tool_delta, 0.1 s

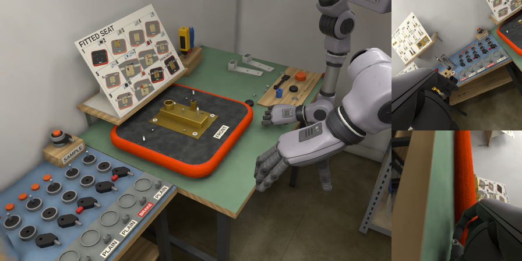R 263 889 1181, -40 61 68, -92 -25 -31, 0, tips 16 35 108, 22 57 110, 5 43 72, -11 40 64, -27 37 58. L 166 493 472, -2 100 -8, 97 0 -25, 96, tips 15 12 123, 26 -105 124, 5 -106 125, -16 -106 122, -40 -102 103. Base. Camera 893, -2 62 79, 100 3 0

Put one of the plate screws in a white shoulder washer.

R485507489500501499499t500501499i500499500m500500500r500500500l500500501 L500500500t500500500i500500500m500500500l500500500 B500500500
